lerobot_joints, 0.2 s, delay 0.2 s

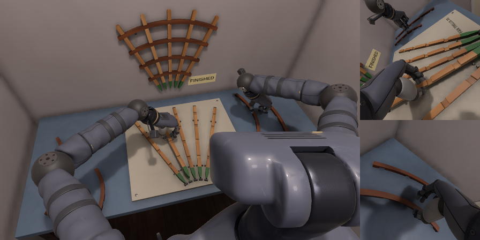R joints 91 54 -111 83 67 -97 136, 534 -465 25, 0 0 -100, -26 -97 0, 24, tips 15 28 124, 24 66 125, 6 66 125, -9 41 66, -21 39 60. L joints 82 22 -95 82 106 -49 -37, 539 -31 39, 0 0 -100, -4 100 0, 9, tips 15 -34 125, 24 -58 125, 6 -59 125, -10 -43 56, -22 -41 51. Torso joints 639. Base. Camera 15 158 796, 59 -27 -76, -39 -92 2
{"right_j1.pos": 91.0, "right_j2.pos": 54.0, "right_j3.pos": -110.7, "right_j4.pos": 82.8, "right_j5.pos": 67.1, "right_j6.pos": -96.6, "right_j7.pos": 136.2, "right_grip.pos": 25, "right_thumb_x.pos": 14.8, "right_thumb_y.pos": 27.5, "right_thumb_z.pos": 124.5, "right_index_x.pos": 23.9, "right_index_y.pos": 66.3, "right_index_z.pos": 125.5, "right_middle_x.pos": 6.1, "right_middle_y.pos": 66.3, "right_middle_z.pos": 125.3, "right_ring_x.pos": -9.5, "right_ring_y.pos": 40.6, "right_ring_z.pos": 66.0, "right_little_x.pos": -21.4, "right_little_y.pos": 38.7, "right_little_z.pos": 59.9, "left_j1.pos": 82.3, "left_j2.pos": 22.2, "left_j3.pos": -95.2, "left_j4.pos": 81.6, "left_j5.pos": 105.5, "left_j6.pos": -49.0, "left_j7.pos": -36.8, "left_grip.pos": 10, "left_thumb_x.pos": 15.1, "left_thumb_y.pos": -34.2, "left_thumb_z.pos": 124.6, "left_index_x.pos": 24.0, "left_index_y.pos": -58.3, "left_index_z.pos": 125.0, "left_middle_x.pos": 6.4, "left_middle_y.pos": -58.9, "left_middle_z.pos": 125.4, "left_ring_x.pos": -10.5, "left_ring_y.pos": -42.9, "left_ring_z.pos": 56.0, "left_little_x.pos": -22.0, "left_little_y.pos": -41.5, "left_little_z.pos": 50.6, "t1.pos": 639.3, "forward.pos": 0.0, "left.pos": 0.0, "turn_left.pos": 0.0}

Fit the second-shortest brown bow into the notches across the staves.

{"right_j1.pos": 89.9, "right_j2.pos": 53.8, "right_j3.pos": -110.7, "right_j4.pos": 82.8, "right_j5.pos": 67.0, "right_j6.pos": -96.2, "right_j7.pos": 137.2, "right_grip.pos": 25, "right_thumb_x.pos": 14.9, "right_thumb_y.pos": 26.8, "right_thumb_z.pos": 124.5, "right_index_x.pos": 23.9, "right_index_y.pos": 66.3, "right_index_z.pos": 125.4, "right_middle_x.pos": 6.1, "right_middle_y.pos": 66.0, "right_middle_z.pos": 125.2, "right_ring_x.pos": -9.5, "right_ring_y.pos": 40.6, "right_ring_z.pos": 65.5, "right_little_x.pos": -21.2, "right_little_y.pos": 38.8, "right_little_z.pos": 60.0, "left_j1.pos": 82.2, "left_j2.pos": 22.4, "left_j3.pos": -95.6, "left_j4.pos": 82.2, "left_j5.pos": 104.6, "left_j6.pos": -48.0, "left_j7.pos": -35.2, "left_grip.pos": 0, "left_thumb_x.pos": 16.1, "left_thumb_y.pos": -45.7, "left_thumb_z.pos": 121.4, "left_index_x.pos": 22.8, "left_index_y.pos": -51.8, "left_index_z.pos": 122.6, "left_middle_x.pos": 5.5, "left_middle_y.pos": -53.1, "left_middle_z.pos": 123.3, "left_ring_x.pos": -10.7, "left_ring_y.pos": -43.2, "left_ring_z.pos": 55.9, "left_little_x.pos": -21.6, "left_little_y.pos": -41.5, "left_little_z.pos": 50.5, "t1.pos": 639.2, "forward.pos": -0.1, "left.pos": 0.0, "turn_left.pos": 0.0}
